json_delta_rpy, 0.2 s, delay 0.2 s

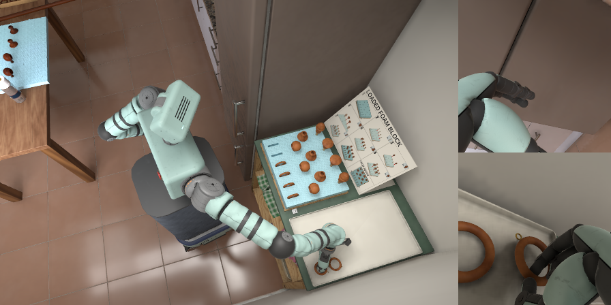R 380 -621 848, 0 0 -100, -70 -72 -1, 0, tips 15 29 90, 15 47 91, 5 37 56. L 83 383 693, 17 29 -94, -98 8 -16, 81, tips 13 10 103, 18 -89 104, 3 -90 105. Base. Camera 22 -555 2216, 15 39 -91, 90 -43 -3

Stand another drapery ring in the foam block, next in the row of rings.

{"right": {"position": {"x": 2.7, "y": 27.8, "z": 31.3}, "rotation": {"roll": 0.0, "pitch": 0.1, "yaw": -5.5}}}
